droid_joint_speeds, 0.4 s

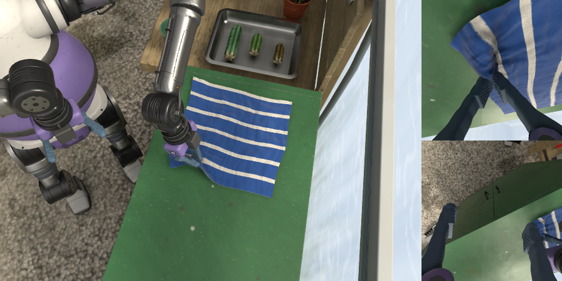R joints 114 0 -88 75 -67 98 -103, 440 67 1190, 0 0 -100, 0 100 0, 100. L joints -54 141 44 102 93 -63 91, 550 297 1037, 29 18 -94, -58 81 -2, 1. Torso joints 277. Camera 876 136 1886, -37 24 -90, 52 85 1

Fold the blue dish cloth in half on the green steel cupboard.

[0.00, 0.00, 0.00, -0.01, 0.00, 0.01, -0.01, 0.00, 0.32, -0.40, 0.05, 0.02, 0.15, -0.18, -0.40, 0.98, -0.003]
